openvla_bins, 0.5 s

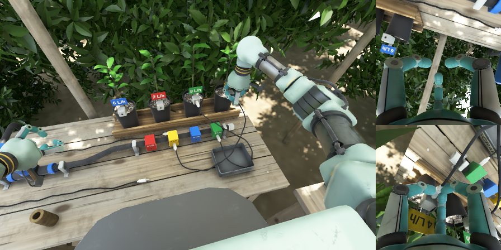R 202 -112 766, -1 60 80, -92 30 -24, 8, tips 0 -14 132, 13 6 133, 2 8 131. L -460 51 571, -5 -27 96, -62 76 19, 30, tips 0 23 133, 20 -12 132, -20 -11 133. Base. Camera 683, 0 -63 -78

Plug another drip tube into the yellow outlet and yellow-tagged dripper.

127 132 134 128 128 128 31 128 128 128 128 128 128 128 128 128 128 128 127 128 128 128 55 128 128 128 128 128 128 128 128 128 128 128 128
